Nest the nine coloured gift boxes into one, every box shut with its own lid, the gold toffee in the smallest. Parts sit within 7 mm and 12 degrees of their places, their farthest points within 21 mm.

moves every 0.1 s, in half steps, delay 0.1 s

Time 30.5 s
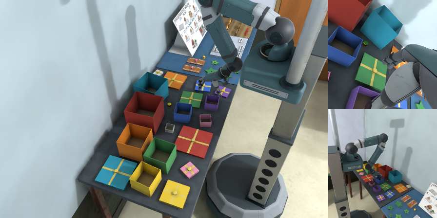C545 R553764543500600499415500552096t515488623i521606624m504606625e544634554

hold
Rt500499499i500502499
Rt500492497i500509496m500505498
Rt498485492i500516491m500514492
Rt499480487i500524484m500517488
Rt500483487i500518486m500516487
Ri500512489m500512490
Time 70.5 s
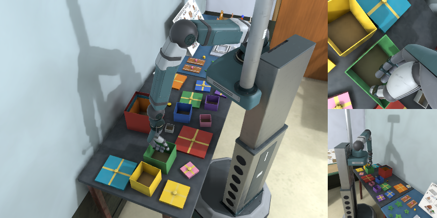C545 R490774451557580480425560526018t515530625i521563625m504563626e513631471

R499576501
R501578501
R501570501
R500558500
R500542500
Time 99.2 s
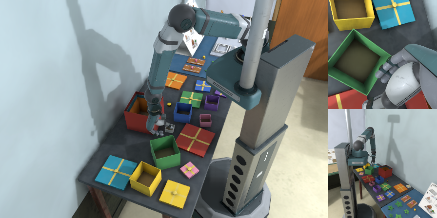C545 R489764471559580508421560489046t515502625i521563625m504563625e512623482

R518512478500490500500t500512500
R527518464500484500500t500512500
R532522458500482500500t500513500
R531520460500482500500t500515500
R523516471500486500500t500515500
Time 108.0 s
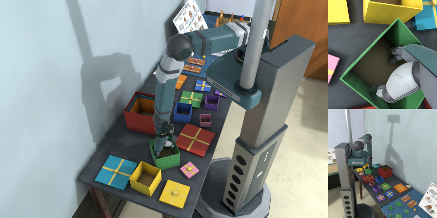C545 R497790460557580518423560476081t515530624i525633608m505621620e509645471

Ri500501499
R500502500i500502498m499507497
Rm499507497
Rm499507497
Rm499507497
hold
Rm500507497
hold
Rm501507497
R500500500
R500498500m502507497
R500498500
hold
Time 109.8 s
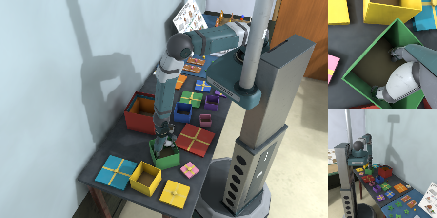C545 R497789460557580518423560476085t514530623i524632609m504627618e509645471

Rt506488501m497504499
Rt506488501m499507496
Rt504487501m502507496
Rt501487502m504507497
hold
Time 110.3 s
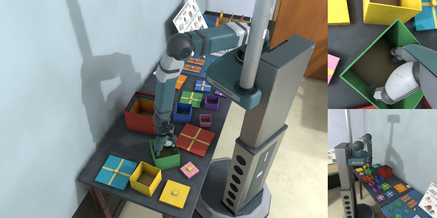C545 R497789460557580518423560476086t520528623i524633609m503625620e509644471

hold
R501484501
R500464503t492487501m499507496
R495440510501502499500t489487501m497507496
R492420521500506500500t489487500m495507496
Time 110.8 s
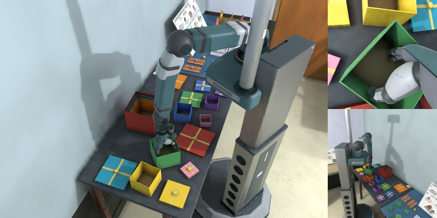C545 R497784461557580518424560476090t516525624i524633608m506627620e510641471

R486406535500510500500t493486501m495507496
R483400543500512500500t501487501i501503498m496507496
R479398549501514499500t505489501m499506496
R479398549501514499500
R479400551501516499500
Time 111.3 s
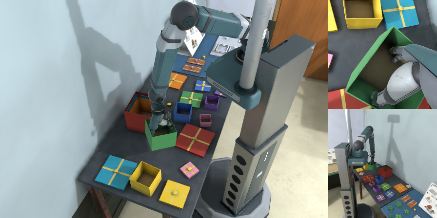C545 R493759471559580511421560484096t511522624i525635606m501631618e514619481

R475406558501516499500
R467430574500520500500
R462458589500524500500
R457482599500526497500t506491501i499497502m503502498
R457496601500528497500m505503497
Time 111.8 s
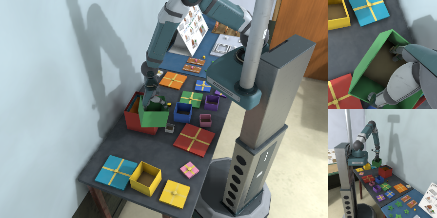C545 R485741489560580500420560500096t513518624i525635606m501634616e520605496

R456500603500526500500i499496504
R456502600500524503500t504493500m505503497
R460508593501522501500t503493500i500499501m502503497
R465514581500518500500t504493500i500501499m500504497
R473518560500512500500t505494500m495504497
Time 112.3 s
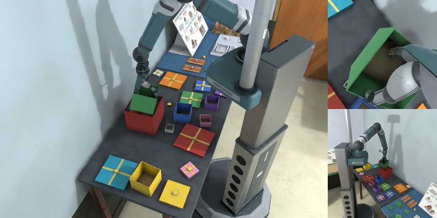C545 R474742514559580487422560518096t520519624i524631610m508634615e516609512

R484520539500508500500
R493514520
hold
R499498499500500503500
R499498499
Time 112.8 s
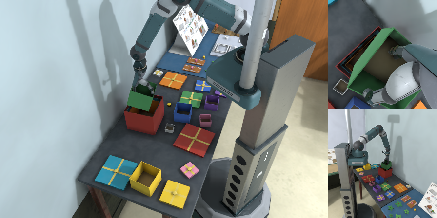C545 R470745521559579484424561521096t524518624i524633608m503637613e514614518

hold
R500498500
R500484500500500500500
R500466500t503497500m501497503
R501440499m501498503
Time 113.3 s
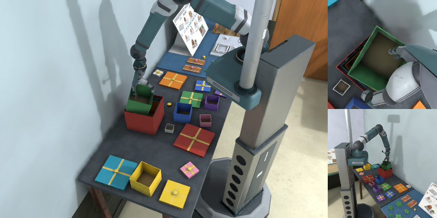C545 R470743521558580484423560522096t525514624i524633608m503637612e514613518

R501438499
R500464500
R500490500
hold
hold
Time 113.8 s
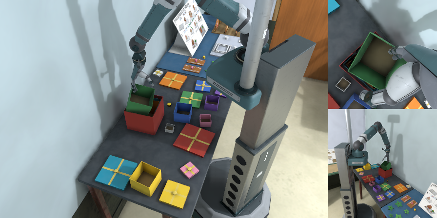C545 R470734521558580484423560522096t527513624i524633608m504635616e519606517

Rm501499500
hold
R501506499501498504500
R503514500502494509500
R504522499504490513500
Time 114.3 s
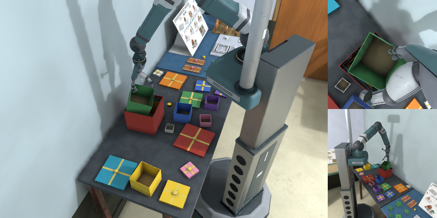C545 R470735521557581485422559521096t527513624i524633608m505634616e519606517

R504528499505488517500
R503536497505486520500
R503540497506484522500
R503540497507484523500
R500536497507484523500
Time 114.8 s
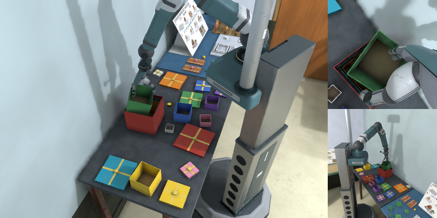C545 R471744521543590494411544513096t527513624i524633608m505634616e518607516

R496532498506486522500
R494526500505490517500
R494518500505492512500
R497510500
R500504500501498504500
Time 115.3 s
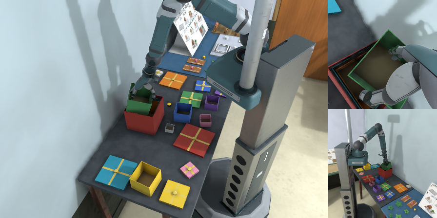C545 R469751521530595503405529505096t527513624i524633608m505634616e516611516

R500502500
R500500500500500500500
hold
hold
Rt496495500i499497502m499493504
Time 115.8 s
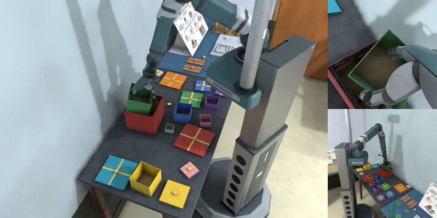C545 R469751521529596503404528505096t527513624i524633608m505634616e515611516

Rt494502501i499498502
Rt495512501i499498502m499493504
Rt496512501i499498502m500493503
Rt497512500i499495503m500493503
Rt497512499i500494504m500493503
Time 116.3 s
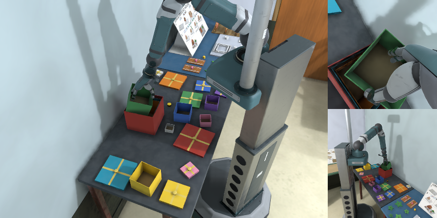C545 R469751521529596503404528505091t521521625i523630611m504625621e515611516

Rt495511499m500493503
Rt495508499i500497502m500492503
Rt496505499i500497502m500493502
Rt498503499m500495501
Rt500503499i500497502m500497500
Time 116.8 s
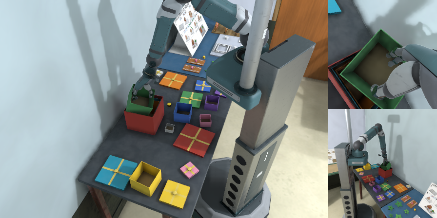C545 R469751521529596503404528505069t515534624i523623615m504613625e515611516

Rt501503499i500497502m500497500
R500502500t501503499
R496508504500500497500t501504499
R490516507499502496500t500504499i499498501
R485522508497502494500t500502500
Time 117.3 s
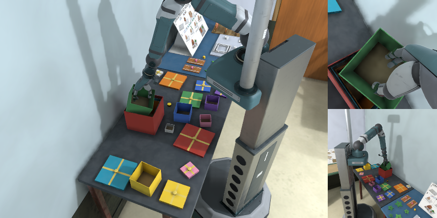C545 R468752521530595503405530505061t516539623i523620617m504610625e515612516

R487524506499502496500i500498501
R488526505499502496500i500498502
R491524502
R493514501i500498501
R497506500i500501500
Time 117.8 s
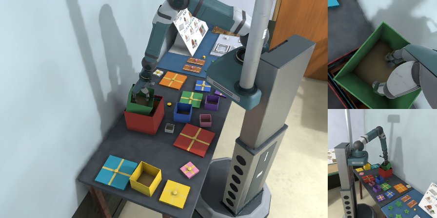C545 R465758522534594502406533506058t516540623i522616620m504610625e511618517

Ri500502499
Ri500502499
Rt500496501i501502499
Rt502493501i501502499
Rt503489503
Rt502489503i500502499
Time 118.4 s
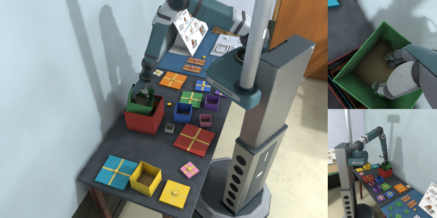C545 R465759522533594502406533506062t516537623i523618619m504610625e511619517

Rt501489502i500502499
Rt500490501i500502499
Rt499491501i500502499
Rt499491501i500502499
Rt499492500i500502499
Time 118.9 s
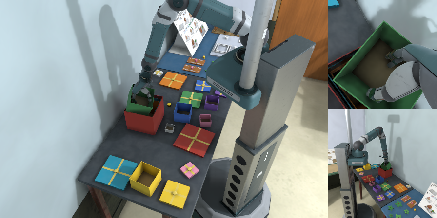C545 R465759522533594502406533506079t518522626i523621617m504610625e511619517

Ri500502499
Rt500492500i500502499
Rt500492500i500502499
Rt501491500i500502499
R500498500i500502499
R499490501500498494500
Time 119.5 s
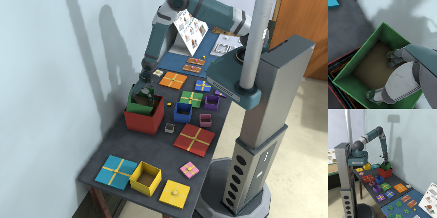C545 R465759522533594502406533506083t517519626i523624615m504610625e511619517

R497480503499496490500
R494468505498496483500
R497462506497494476500
R501464501497492470500
R506472497494490467500
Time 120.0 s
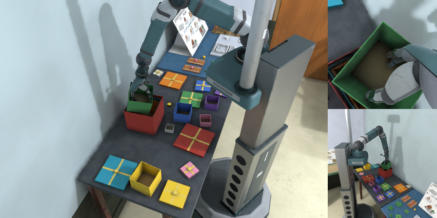C545 R465753523544590502410544503083t518518626i523624615m504609625e512617517

R510476496494488467500
R510480496494486467500
R507486499495480474500
R503492503495472483500
R500498506495466491500
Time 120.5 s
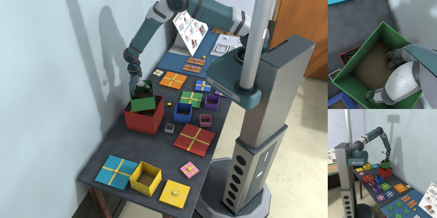C545 R468746522567574506427567490083t518518626i523624615m504609625e510621517

R498498507494464497500
R500500508494464497500
R498500507494464497500
R498502507494464497500
R495502507493464498500
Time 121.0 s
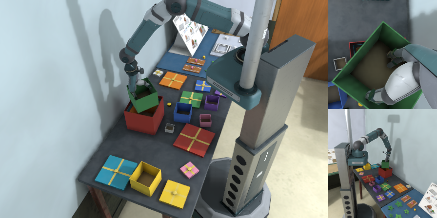C545 R467746525566571524438570465083t518518626i523624615m504609625e509624517

R495504507493464498500
R498504507493464498500
R498504507493464498500
R497504506494464500500
R497504506493464501500
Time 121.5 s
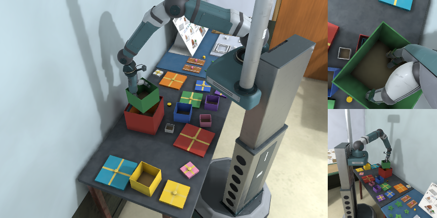C545 R466747527557572540455568442083t518518626i523624615m504609625e508626517

R497506506493464501500
R497506506493464501500
R497506506493466501500
R497504503496474501500
R499504501497482500500
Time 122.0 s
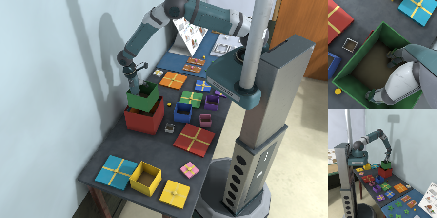C545 R465749529541575552476564427083t518518626i523624615m504609625e507627516

hold
R500500500500496500500
hold
R501498501500500500500
hold
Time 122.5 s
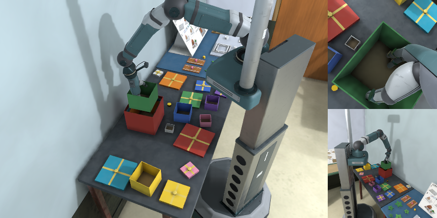C545 R464749529536576554482563424083t518518626i523624615m504609625e507628516

hold
hold
hold
R501500501
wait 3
R499518499
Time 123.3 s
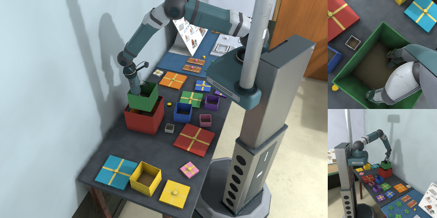C545 R464749530537576554482563424083t518518626i523624615m504609625e507628516

R497540497
R497560497
R500568500
R501572501500500503500
R501572501
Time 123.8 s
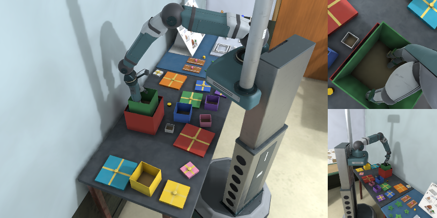C545 R464762529537576554482563424083t518518626i523624615m504609625e504637516

R500572500
R500572500
R500566500
R501556501
R501542501
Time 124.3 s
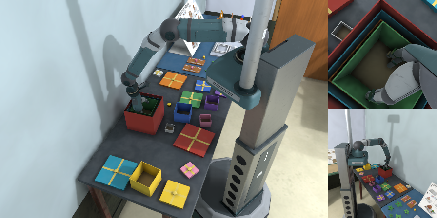C545 R464781529536576554482563424083t518518626i523624615m504609625e502653516

R500532500
R500518500
hold
R501500501500500500500
hold
Rt503506499i499495503m500500499
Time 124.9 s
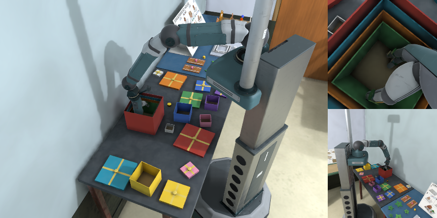C545 R464786529536576554482563424083t518518626i523624615m504608626e502660516

hold
Rt502506499i499495503
Ri500495502
Ri500495503
Ri500495503
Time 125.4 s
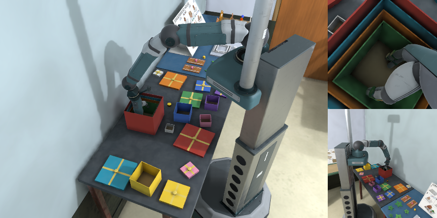C545 R464786529536576554482563424073t520524625i522615620m504608625e502660516

Ri500495503
Ri500495502
Ri500495502
Ri499495502
Ri499495502
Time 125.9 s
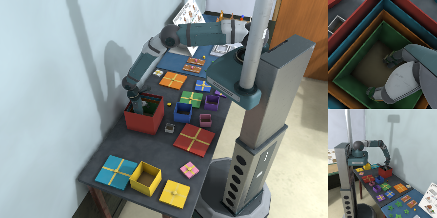C545 R464786529536576554482563424069t520524625i522608623m504608625e502660517

Ri500497501
Ri500501500
hold
Ri500502499
Ri500501500
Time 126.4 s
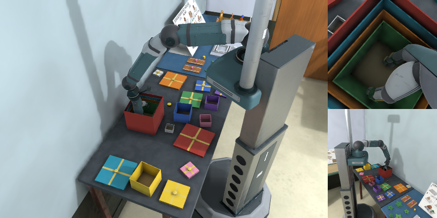C545 R464786529536576554482563424068t520524625i522605624m504608625e502660517

R499500499i500499501
Ri500497501
Ri500499500
Ri500502499
Ri500502499
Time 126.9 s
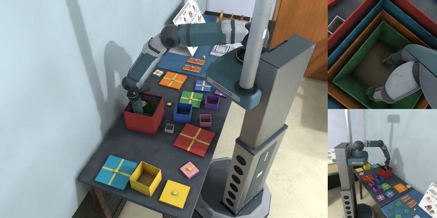C545 R464786529536576554482563424065t520524625i522601626m504608625e502661516

Rt495506500i500492500m500487501
R501498501
R500498503t496502499i500493499
R501496504t499503500i500493499m500488500
R503496503i500491500m500488500
Rt500501500i500489500m500488500
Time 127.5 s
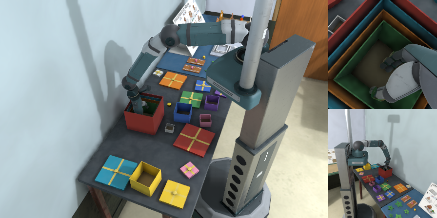C545 R464786530536576554482563424047t515529625i521589626m504592626e502660517

Rt500501500i500489500m500488500
R500500500i500489500m500488500
Ri500488500m500488500
Ri500487500m500487500
Rt500499500i500497500m500494500
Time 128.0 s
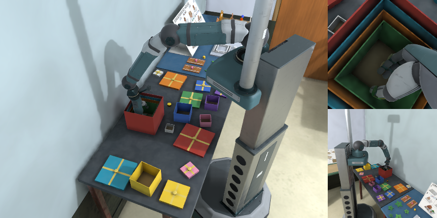C545 R464786530536576554482563424027t515530625i521572626m504573626e502660517

Rt500506498i500496499m500499499
Rt500500499i500498499m500498499
R501488499t500507498i500492498m500496499
R502472496500502500500t501511497i499489498m500494499
R500452492t501516495i499488497m500494498
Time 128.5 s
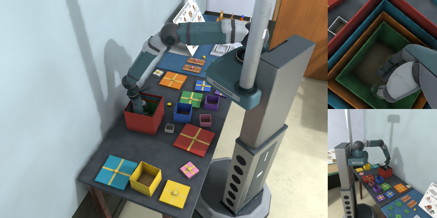C545 R464784529536576554482563424016t515534623i521564624m504566625e502659517

R501434483501504501500t500494502i500502502m500499501
R503418473503508500500i500506502m500500501
R503410462503510500500
R504412448504512502500i500502500
R506420435506516503500
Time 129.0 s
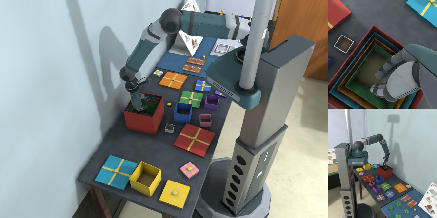C545 R465765522538575553476564427017t515532625i521563625m504564625e503641513

R508438420506520503500
R508460406506522503500
R509488397506524503500
R509510397507526505500
R509522397505526506500
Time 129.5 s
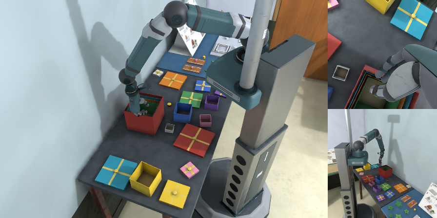C545 R467754498545574549461566436018t515531625i521563625m504564625e507627500

R509524397505526506500
R509524397504526507500
R509524397503526506500
R509526397503526506500
R507526398501526507500
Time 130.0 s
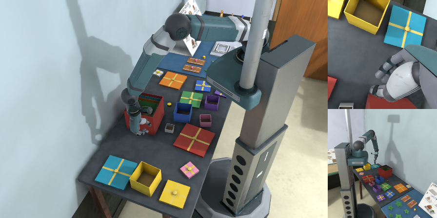C545 R470760470552575541444566450018t515531625i521563625m504564625e508631483

R507526398501526507500
R507524396501526507500
R507526396500528506500
R509526397498528507500
R507528407498526507500
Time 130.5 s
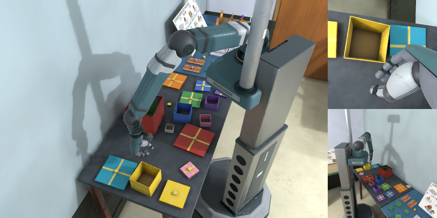C545 R472767442557577528430563466018t515531625i521563625m504564625e511640468

R505528420497522506500
R504524439498518504500
R503518459499514501500
R502510476499508501500
hold
